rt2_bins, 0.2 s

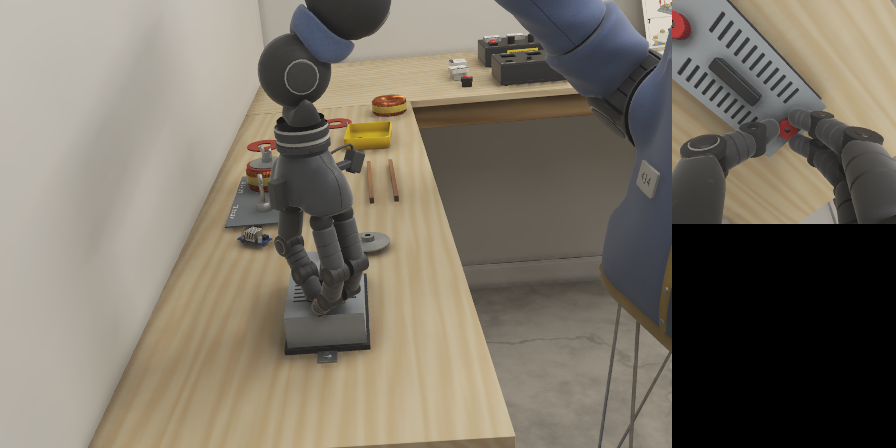R 686 139 74, -1 0 -100, -52 86 0, 9, tips 0 -16 176, 15 14 178, -15 16 178. Camera 755 906 494, -11 -91 -40, -98 16 -9

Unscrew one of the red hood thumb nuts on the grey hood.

0 129 129 128 129 128 206 255 128 128 128 128 128 128 128 128 128
